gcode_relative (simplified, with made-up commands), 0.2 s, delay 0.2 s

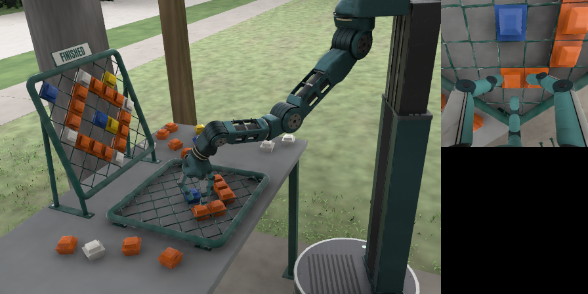R 589 310 77, 1 0 -100, -100 9 -1, 47, tips 0 -32 152, 29 17 151, -26 15 151. Base. Camera 335 1429 803, 14 -89 -43, -99 -12 -7

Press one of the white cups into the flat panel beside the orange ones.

G91 G1 X-22.7 Y-42.4 Z0.5 A-0.3 B0.2 C-5.1 S62.6
